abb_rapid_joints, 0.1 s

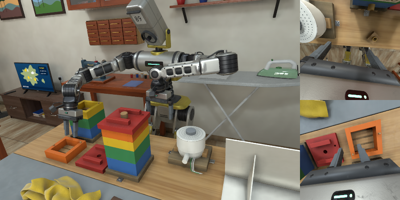R joints 77 36 -77 77 -109 81 34, 584 -211 121, 25 3 -97, 9 -100 0, 44. L joints 105 45 -103 128 -83 82 -101, 330 140 172, 0 0 -100, -5 -100 0, 110. Torso joints 410. Base. Camera 1100 568 607, -79 -49 -38, -50 86 -7
T_ROB_R: MoveAbsJ [77.2,36.2,-76.9,76.8,-109.3,80.7,34.2], vmax, fine, tool0;
T_ROB_R: g_MoveTo 43.7;
T_ROB_L: MoveAbsJ [105.5,45.0,-103.1,128.2,-82.7,81.9,-101.3], vmax, fine, tool0;
T_ROB_L: g_MoveTo 110.0;
Set_torso [409.9];
Set_base [0.0,0.0,0.0];

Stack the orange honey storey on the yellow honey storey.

T_ROB_R: MoveAbsJ [74.3,35.6,-77.9,75.3,-111.3,76.8,33.6], vmax, fine, tool0;
Set_base [0.0,-0.1,0.0];
